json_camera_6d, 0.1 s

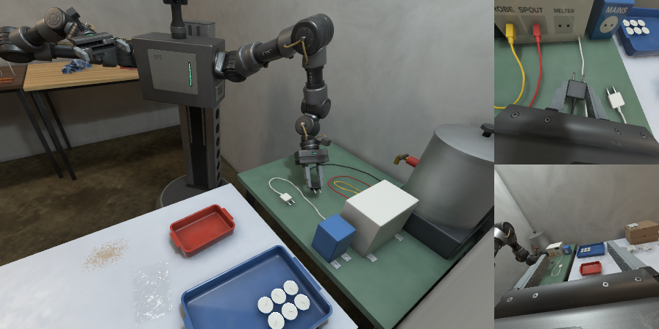R -420 -338 735, 70 50 -51, -71 46 -53, 110. L 239 68 867, 9 99 -13, -98 6 -18, 34. Base. Camera 604, 5 -81 -58
{"right": {"position": [-0.420, -0.338, 0.735], "rotation": [0.031, -0.737, -0.675, -0.712, 0.458, -0.533], "gripper": 0.110}, "left": {"position": [0.239, 0.068, 0.867], "rotation": [0.174, -0.141, -0.975, -0.981, 0.062, -0.184], "gripper": 0.034}, "base": [0.000, 0.000, 0.000]}

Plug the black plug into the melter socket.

{"right": {"position": [-0.421, -0.338, 0.735], "rotation": [0.030, -0.737, -0.675, -0.711, 0.459, -0.533], "gripper": 0.110}, "left": {"position": [0.261, 0.091, 0.832], "rotation": [0.335, -0.165, -0.927, -0.907, 0.207, -0.365], "gripper": 0.021}, "base": [0.000, 0.000, 0.000]}
